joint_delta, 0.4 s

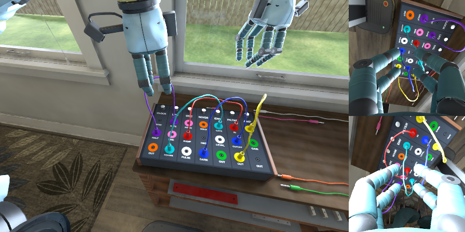R joints 118 19 -91 55 -65 110 12, 531 -118 354, -5 9 -99, -87 -50 0, 21, tips 19 -18 131, 19 19 131, -19 19 131, -19 -18 131. L joints 124 37 -83 103 -56 103 89, 377 95 354, 3 -10 -99, 96 27 0, 21, tips 19 19 131, 19 -18 131, -19 -19 131, -19 19 131. Torso joints 598. Base. Camera 131 16 536, 66 12 -75, 18 -98 0

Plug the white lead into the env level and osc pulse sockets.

R500503500503500500500501t500500500i500500500m500500500r500499501 L500497500499500500501500t500500500i500500500m500501500r500500500 B503461500
